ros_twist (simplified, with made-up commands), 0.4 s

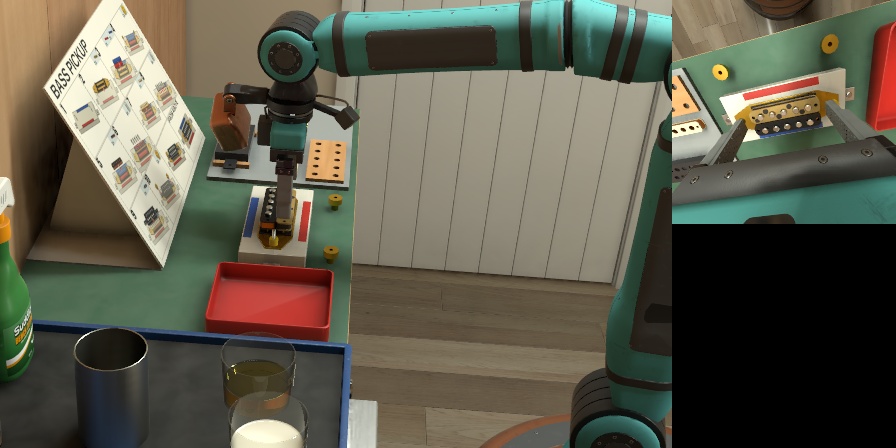R 595 -72 70, -1 0 -100, -5 100 0, 110. Camera 448 1371 858, 4 -86 -50, -99 -9 7

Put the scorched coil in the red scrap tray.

twist: {linear: {x: -0.001, y: -0.002, z: -0.042}, angular: {x: 0.00, y: 0.00, z: 0.00}}
gripper: {position: 0.110}
